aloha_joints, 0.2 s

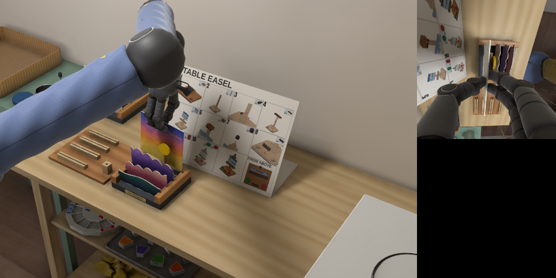R joints -33 123 24 99 -70 32 -38, 687 -583 206, -3 13 -99, -93 36 8, 0, tips 0 -11 176, 15 10 177, -15 9 178. Torso joints 606. Base. Camera -790 -1045 1269, 79 17 -59, 21 -98 0
[-0.577, 2.149, 0.423, 1.726, -1.223, 0.553, -0.668, 0.00, 0.000, -0.011, 0.176, 0.015, 0.010, 0.177, -0.015, 0.009, 0.178, 0.606, 0.000, 0.000, 0.000]

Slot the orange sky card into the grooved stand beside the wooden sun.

[-0.584, 2.146, 0.418, 1.724, -1.215, 0.553, -0.678, 0.00, 0.000, -0.005, 0.173, 0.015, 0.005, 0.176, -0.015, 0.004, 0.176, 0.606, 0.000, 0.000, 0.000]
